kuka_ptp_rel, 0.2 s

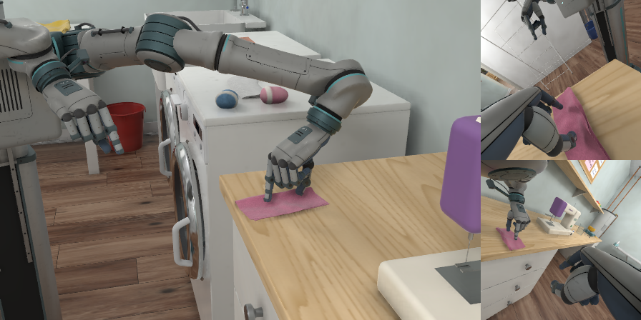R joints 127 16 78 127 41 84 -90, 391 130 932, 18 21 -96, 96 16 21, 0, tips 21 44 122, 21 90 123, 6 29 81, -8 26 73, -17 29 64. L joints 105 10 -58 48 -157 135 -19, 550 420 829, 1 3 -100, 17 98 3, 21, tips 21 -23 123, 21 -90 123, 5 -28 81, -8 -26 73, -17 -29 64. Torso joints 679. Camera 1257 -141 1269, -78 50 -38, 54 84 -1

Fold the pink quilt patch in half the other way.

R: PTP_REL {A1 0.03, A2 0.03, A3 0.01, A4 0.06, A5 -0.01, A6 0.02, A7 0.02}
R: GRIP(0.0)
L: PTP_REL {A1 -1.08, A2 0.04, A3 0.11, A4 -0.11, A5 1.39, A6 -1.19, A7 0.40}
